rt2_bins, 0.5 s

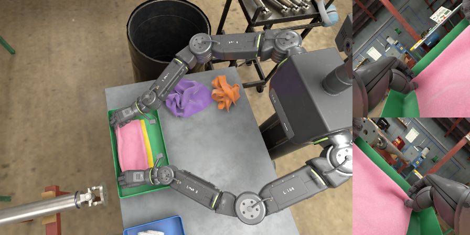R 743 -153 867, 47 8 -88, 86 15 48, 10, tips 13 28 104, 18 50 106, 3 51 105, -11 49 102, -24 53 93. L 744 70 867, 48 -8 -88, -86 15 -48, 9, tips 13 -29 104, 18 -51 106, 3 -50 105, -11 -49 102, -24 -51 92. Base. Camera 621 211 1809, -14 -35 -93, -97 23 6

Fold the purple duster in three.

0 130 128 136 129 121 128 190 128 128 128 128 128 127 128 128 128 129 130 128 128 128 128 130 128 136 127 121 127 190 128 129 128 128 128 127 128 126 128 128 126 128 129 127 128 128 128 128
